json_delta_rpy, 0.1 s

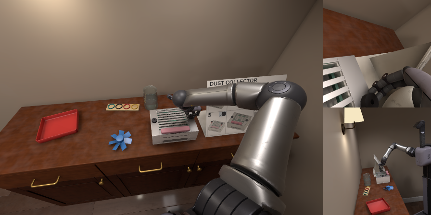R 411 -424 955, 0 0 -100, -7 -100 0, 19, tips 14 22 104, 20 54 105, 5 54 105, -8 34 51. Base. Head -33 46. Camera 118 -46 1486, 58 -38 -72, -55 -83 0

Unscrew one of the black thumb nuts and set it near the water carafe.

{"arm": {"position": {"x": 0.1, "y": 0.5, "z": 0.1}, "rotation": {"roll": -0.1, "pitch": 0.2, "yaw": 9.7}, "grip": 0.05}}
